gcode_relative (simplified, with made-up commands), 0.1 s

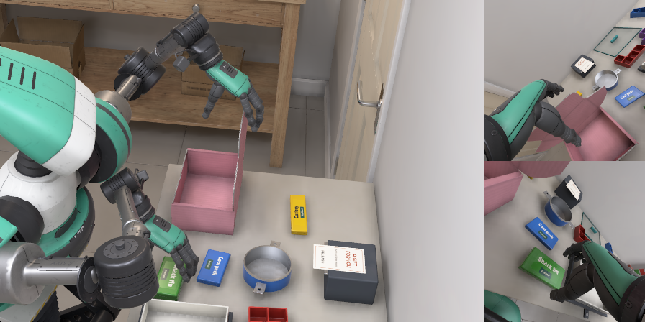R 290 88 943, 3 -18 -98, 99 14 0, 80, tips 15 0 125, 21 94 126, 4 94 125, -12 95 122, -28 96 107. L 332 350 1179, 0 0 -100, -100 0 0, 96, tips 15 12 123, 21 -106 124, 4 -106 125, -13 -107 122, -28 -104 102. Base. Camera 730 -943 2095, -22 77 -61, 95 31 6

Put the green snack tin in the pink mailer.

T1 G91 G1 X-0.1 Y0.3 Z-0.5 A0.0 B0.0 C0.0 S80.0
